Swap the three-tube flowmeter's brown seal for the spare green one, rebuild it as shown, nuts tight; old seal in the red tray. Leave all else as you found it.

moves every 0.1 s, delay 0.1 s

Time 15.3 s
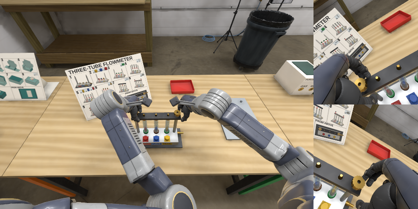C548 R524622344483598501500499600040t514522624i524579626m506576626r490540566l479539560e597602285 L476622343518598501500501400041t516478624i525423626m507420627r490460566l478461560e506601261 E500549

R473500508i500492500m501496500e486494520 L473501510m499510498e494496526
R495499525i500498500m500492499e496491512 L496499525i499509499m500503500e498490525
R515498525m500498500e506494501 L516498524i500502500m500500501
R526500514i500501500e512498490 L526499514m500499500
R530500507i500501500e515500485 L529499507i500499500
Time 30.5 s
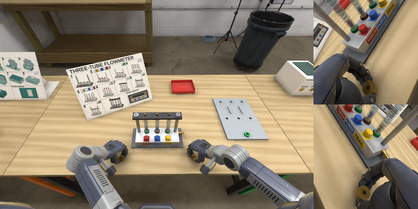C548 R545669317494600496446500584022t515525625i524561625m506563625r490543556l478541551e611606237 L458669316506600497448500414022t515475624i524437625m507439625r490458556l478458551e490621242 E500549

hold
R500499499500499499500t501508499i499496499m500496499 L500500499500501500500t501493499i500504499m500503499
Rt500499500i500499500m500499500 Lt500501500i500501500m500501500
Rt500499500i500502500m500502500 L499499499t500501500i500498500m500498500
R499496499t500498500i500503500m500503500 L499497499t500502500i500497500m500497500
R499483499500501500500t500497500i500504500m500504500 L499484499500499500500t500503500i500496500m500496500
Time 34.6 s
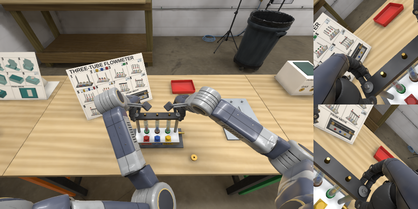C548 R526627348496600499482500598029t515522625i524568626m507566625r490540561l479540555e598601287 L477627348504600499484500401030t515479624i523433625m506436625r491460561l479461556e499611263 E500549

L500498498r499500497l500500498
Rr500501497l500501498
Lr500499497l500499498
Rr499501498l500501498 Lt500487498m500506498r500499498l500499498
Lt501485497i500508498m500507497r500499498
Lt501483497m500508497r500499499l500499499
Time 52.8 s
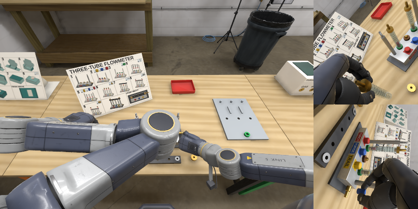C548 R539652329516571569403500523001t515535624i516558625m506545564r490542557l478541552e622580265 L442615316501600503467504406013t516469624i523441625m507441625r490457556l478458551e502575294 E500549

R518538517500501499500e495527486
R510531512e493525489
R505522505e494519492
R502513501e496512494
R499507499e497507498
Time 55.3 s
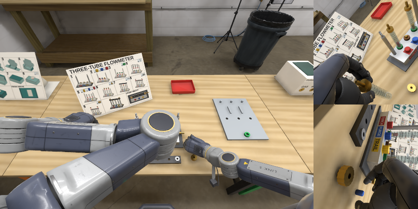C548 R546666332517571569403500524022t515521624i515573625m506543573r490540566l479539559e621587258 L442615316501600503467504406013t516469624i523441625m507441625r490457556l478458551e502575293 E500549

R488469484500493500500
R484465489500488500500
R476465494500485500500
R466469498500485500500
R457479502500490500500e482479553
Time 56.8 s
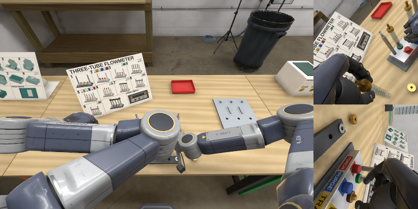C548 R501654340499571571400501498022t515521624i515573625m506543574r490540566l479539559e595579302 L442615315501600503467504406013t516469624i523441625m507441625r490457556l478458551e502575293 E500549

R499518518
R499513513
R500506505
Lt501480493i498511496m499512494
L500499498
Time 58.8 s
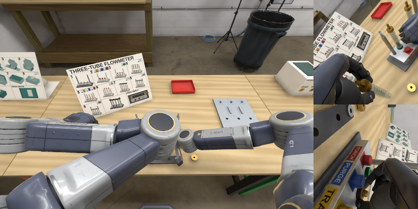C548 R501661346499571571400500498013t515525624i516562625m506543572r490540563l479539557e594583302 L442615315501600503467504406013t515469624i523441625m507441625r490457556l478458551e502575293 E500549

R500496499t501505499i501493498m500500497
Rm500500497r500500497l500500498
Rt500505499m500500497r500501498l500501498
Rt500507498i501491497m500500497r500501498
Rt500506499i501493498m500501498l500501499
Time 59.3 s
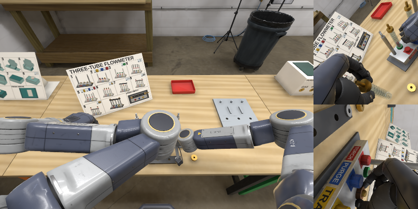C548 R501660347499571571400500498014t515524624i516562625m507544567r490541559l479541553e594583302 L442615315501600503467504406013t515469624i523441625m507441625r490457556l478458551e502575293 E500549

R500496499i501492498m500501498r500501499
R500492498i500493498
R500485494r500501499
R500478486i501493498e502479506
R502473477500501500500
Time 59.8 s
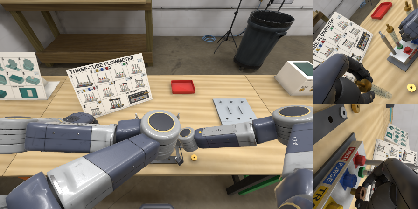C548 R501654344499571571400500498014t515524624i515562625m507545565r490542558l479541553e595577303 L442615315501600503466504406013t515469624i523441625m507441625r490457556l478458551e502575293 E500549

R505471472500502500500
R515474474500505500500t501508498i501492498
R530482480500509499500t501509498i501491498m500500499r499501499l500501499
R541490488500512499500t501511498i501489497
R547495494500514500500t501512497i502488496r500501499e529497470
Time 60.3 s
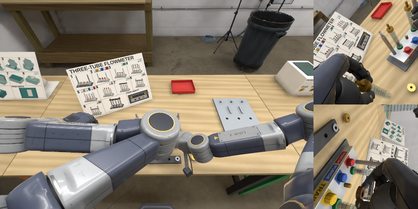C548 R514642333508571570401500511014t515524624i515562626m507545564r490543557l478542552e606570296 L442615315502600503467504406013t515469624i523441625m507441625r490457556l478458551e502575293 E500549

R549497497500515500500t501513497i502487496m500500499l500500499e528497467
R549498497500516500500t501514496i502486495e526496466
R548499498500516500500i502487496r500500499
R547499500500515499500t501510498i501491497
R546500506500516499500t501506499i501495499
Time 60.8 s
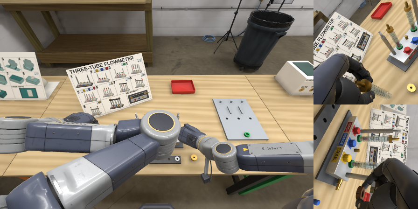C548 R541641332527571565408500539014t515524624i515561625m507545563r490543556l478542551e620568277 L442615315501600503466504406013t515469624i523441625m507441625r490457556l478458551e502575293 E500549

R544501515500517500500m500500501r500500501l501500501
R538504526500516500500e502496496
R530507536500515499500m500500502
R522508543500514499500t501507499i501493498
R516508546500512500500
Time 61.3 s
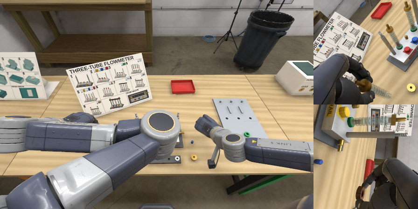C548 R561644348545571554423500564014t515524624i516562626m507544565r490543557l479542552e621567276 L442615315501600503467504406013t515469624i523441625m507441625r490457556l478458551e502575293 E500549

R513508547500511500500t501508498i501491497m500500499e483507528
R513509547501512500500t501510498i501490497e482505529
R513509547501512500500t501512498i501489497r499500499l500500499
R513508547500511500500t502513497i502488496m500501499
R512508547500511500500t501515497i502487496
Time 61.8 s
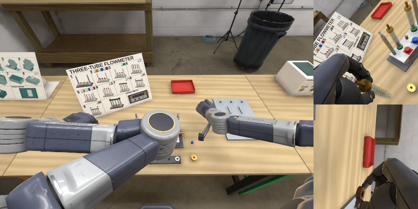C548 R570650374556571542439500580014t515524624i515562625m507545564r490543556l478542551e611571291 L442615315501600503467504406013t515469624i523441625m507441625r490457556l478458551e502575293 E500549

R513509547501511500500e472508528
R513509547501511500500
R513509547500511500500
R509506536500508500500
R504502516501504499500
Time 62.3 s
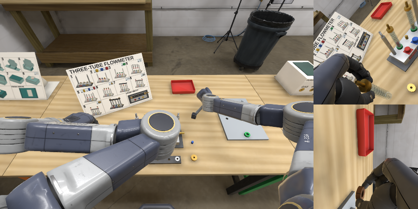C548 R578655398563571530457501590014t515525624i515562625m507545563r489543556l478542551e595576304 L442615315501600503467504406013t515469624i523441625m507441625r490457556l478458551e502575293 E500549

R500499502
Rt502512497i502489496
Rt501507499i501493498
Rt501506499i501494499
Rm500499501r500500501l500500501
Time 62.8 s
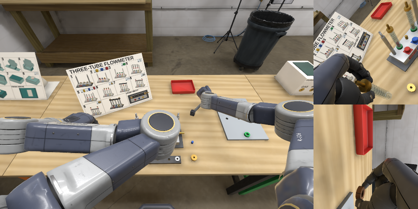C548 R578655399564571530458500591015t515524624i515562626m507545563r489543556l478542551e594576304 L442615315501600503467504406013t515469624i523441625m507441625r490457556l478458551e502575293 E500549

Ri501494498 B507500505
Rm500499502 B518499513
B529498521
B538498527
B544498531
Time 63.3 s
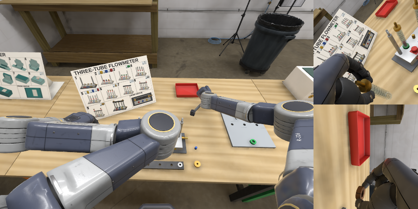C548 R578655400564571530458500591014t515524624i516562625m507544565r490543557l478542552e593577306 L442615316501600504466504406013t515469624i523441625m507441625r490457556l478458551e502575294 E500549

B545498532
R499498498 B543498530
B537498526
B528498520
Lt502480494i499510497m498513494 B516499513
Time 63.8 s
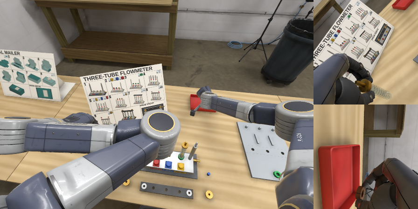C548 R578655398564571530458500591014t515524624i516562625m507544565r490543557l478542552e594576303 L442615314501600503467503406013t515469624i523441625m507441625r490457556l478458551e502574292 E500549

hold
hold
hold
Lt502479493m500511495
hold
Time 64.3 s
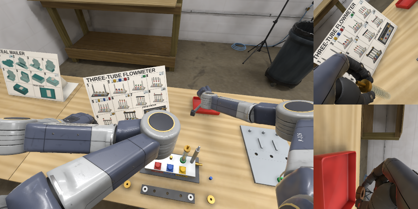C548 R578655399564570530458500591014t515524624i516562625m507544565r490543557l478542552e594577305 L442615315501600504467504406013t515469624i524442625m506442625r490457556l478458551e502575294 E500549

hold
hold
hold
hold
hold
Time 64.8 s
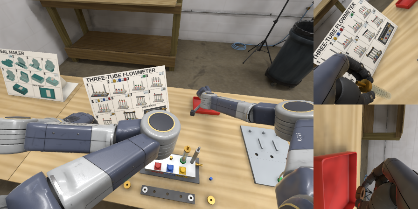C548 R578655399564571530458500591014t515524624i516562625m507544565r490543557l478542552e594576304 L442615315501600503467504406013t515469624i524442625m506442625r490457556l478458551e502575293 E500549

R501516499
R502532499
R501530498t501507498l501499501
R500518498t501509498i501492498m500500499l501500500
R499511498t501507498i501493498m500501499r500500499
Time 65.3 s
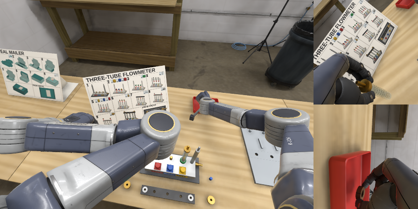C548 R579667399564571530458500591014t515525624i516562625m507544565r490543557l478541552e590585303 L442615315501600503467503406013t515469624i524442625m506442625r490457556l478458551e502575293 E500549

R499508498t501506499i501494499
R499504499r501500500
Rm500500501r500500501
hold
hold
hold
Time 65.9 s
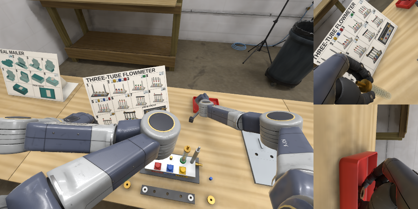C548 R579669399564571530458500591014t515524624i516563626m507545565r490543558l478542552e589587304 L442615315501600503467504406013t515469624i524442625m506442625r490457556l478458551e502575293 E500549

hold
R500498499
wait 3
R499498498500499500500t500503499i500497499
Rt499500500i500499500
Rt500498500i500502500
R499497499500501500500t500497500i500503500e497496503
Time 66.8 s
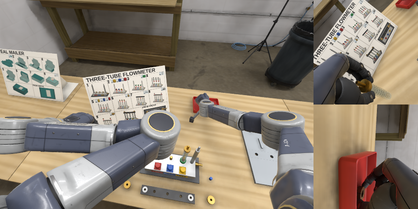C548 R579669399564571530457500590016t515523624i516564626m507545565r490543558l478542552e589586303 L442615315501600503467504406013t515469624i524442625m506442625r490457556l478458551e502575293 E500549

R499488499t501496500i500504500
R498476500t500495500i500509500m500500502r500500502l500499501
R495468502t500498500m500501503l500498503
R492466503t500501500m499499507r500497504l500499502
R493477502r500498504l501498503e500485505
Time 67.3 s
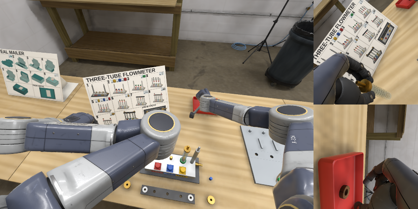C548 R577657400564571530458500591025t515519624i516573626m507545569r490542560l478540554e592578304 L442615315501600503467504406013t515469624i524442625m506442625r490457556l478458551e502575293 E500549

Rm500499504r500500503l501498503
Ri499499499m500500502r500501503
Rm500500502r500500502l500500502
Rr500500502 B499500499
Rl500500501 B491500494
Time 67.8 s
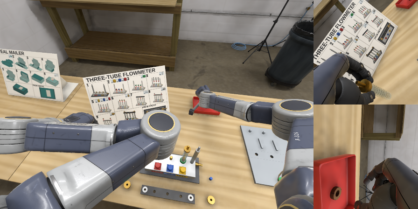C548 R576655400564571530458500591023t516520624i515573625m506544574r490541565l478538558e592577305 L442615315501600503467503406013t515469624i524442625m506442625r490457556l478458551e502575293 E500549

Rr500499501l501500501 B477501484
Rr500499501 B462502473
Rl500501501 B452503466
B447503463
Lt502478493i497510496m499510495 B449503464
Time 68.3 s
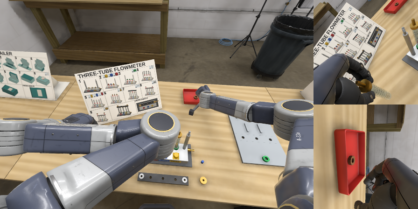C548 R576654400564571530458500591023t516520624i515573625m506544574r490540566l478539559e593576305 L442615314501600504467504406013t515469624i524442625m506442625r490457556l478458551e502575293 E500549

B456502469
B469502477
B485501488
hold
hold
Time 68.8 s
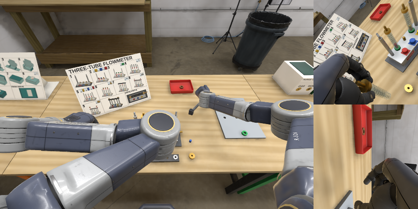C548 R576654401564571530457500591023t516520624i515573625m506544574r490540566l478539559e592577307 L442615316501600504466504406013t515469624i523441625m506442625r490457556l478458551e502575295 E500549

hold
hold
hold
hold
hold
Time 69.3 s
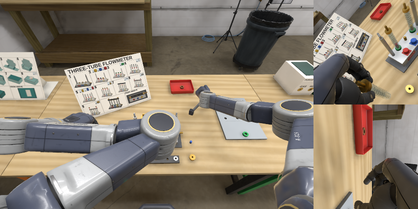C548 R576654400564571530458500591023t516520624i515573625m506544574r490540566l478539559e592576306 L442615315501600504467504406013t515469624i523441625m506442625r490457556l478458551e502575294 E500549

hold
hold
R512498482
R526496464
R532496457e538494470
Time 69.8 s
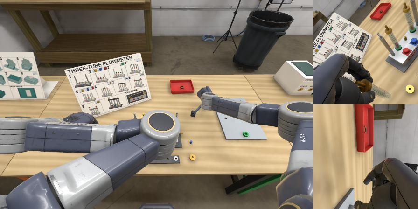C548 R582654393564571530458500591023t516520624i515573625m506544574r490540566l478539559e601576299 L442615315502600503467504406013t515469624i523441625m506442625r490457556l478458551e502575293 E500549

R531497457e534493469
R530498458e531494467 Lt501479492
R530498459e528495465
R530497459e526494462
R530497459e523494461
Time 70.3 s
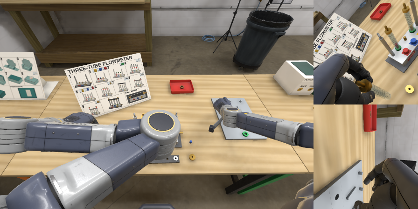C548 R598653371564571530457500591023t516520624i515573625m506544574r490540566l478539559e618572280 L442615315501600503467504406013t515469624i523441625m506442625r490457556l478458551e502575293 E500549

R530498458e520495459
R530498459e517494458
R529500461e513497458
R526505464e509500461
R517516475e503512472
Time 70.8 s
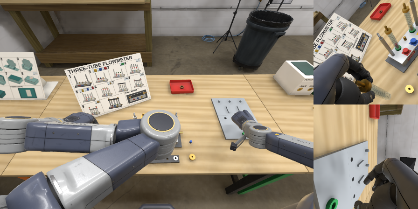C548 R614653350564571530457500591023t516520624i515573625m506544574r490540566l478539559e626570256 L442615315501600503466504406013t515469624i523441625m506442625r490457556l478458551e502575294 E500549

R509525486e498521485
R503518495
hold
hold
hold
